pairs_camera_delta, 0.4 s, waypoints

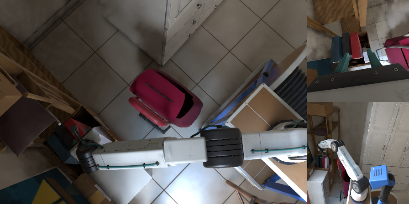R -283 137 1241, -34 -20 92, 70 -70 10, 52. Camera 2151, 0 -15 -99

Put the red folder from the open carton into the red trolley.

position x=-16 y=+10 z=+32 rotation rx=-1.3 ry=+1.0 rz=+0.2
